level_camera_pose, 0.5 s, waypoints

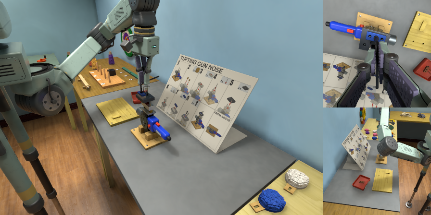R -59 224 594, -4 100 4, -73 -5 68, 4. Base. Camera 476, 0 49 87, 100 0 0
R485556398496600504427495568004 B500500500

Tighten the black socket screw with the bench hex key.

R487556395499600505493495600000
